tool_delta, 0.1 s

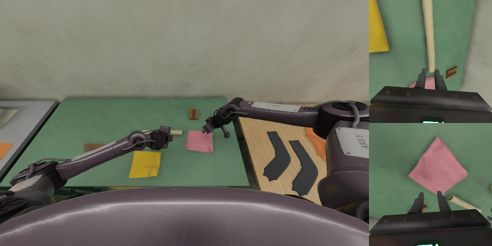R 134 665 392, -27 94 20, -76 -8 -64, 34. L -94 643 344, 11 82 56, 16 -57 80, 20. Base. Head 0 56. Camera 1643, 0 83 56, 100 0 0

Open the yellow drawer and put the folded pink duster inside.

R495498505504504485500 L500500500 B500500500
